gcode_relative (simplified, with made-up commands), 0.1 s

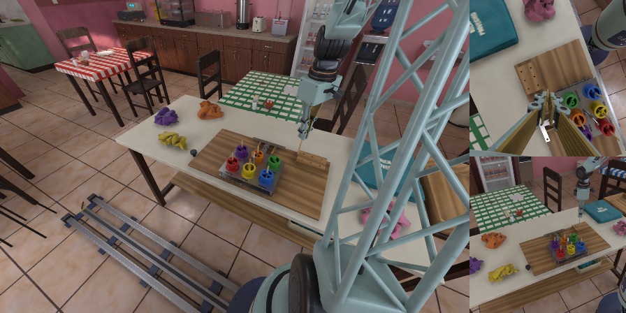R 518 -328 229, 0 -3 -100, -18 98 -3, 5. Base. Head -22 44. Camera 56 179 700, 66 -27 -70, -38 -93 0

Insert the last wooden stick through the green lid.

G91 G1 X4.2 Y21.7 Z5.7 A0.0 B0.0 C0.0 S0.0
